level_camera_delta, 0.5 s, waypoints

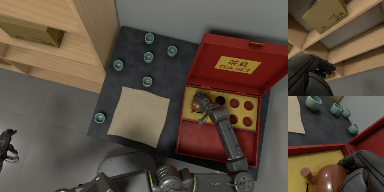R 290 1246 250, 0 100 -1, -39 1 92, 75, tips 13 -4 105, 18 83 105, 3 84 105, -10 80 102, -24 79 90. L -587 1134 51, 0 100 0, 21 0 -98, 81, tips 13 10 103, 18 -89 104, 3 -90 105, -11 -90 102, -24 -88 86. Base. Camera 1293, 0 97 23, 100 0 0

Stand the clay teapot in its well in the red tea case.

R500507499500500500486t500506500i500496501m501497500r500499500l500500500 L500500500500500500500 B500500500
